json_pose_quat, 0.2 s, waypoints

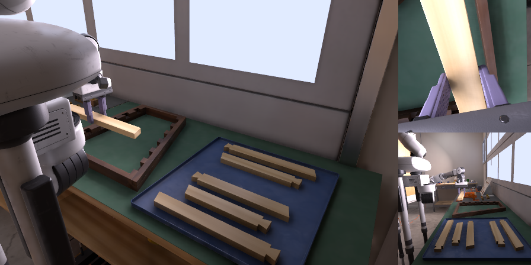R 511 190 159, 0 0 -100, -100 5 0, 39. Base. Camera -41 -530 525, 77 46 -44, 52 -85 2
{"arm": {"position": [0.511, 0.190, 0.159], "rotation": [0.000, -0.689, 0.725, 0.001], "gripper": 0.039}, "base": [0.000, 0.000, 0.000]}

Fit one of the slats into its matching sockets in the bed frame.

{"arm": {"position": [0.508, 0.187, 0.138], "rotation": [-0.011, -0.689, 0.725, 0.009], "gripper": 0.028}}
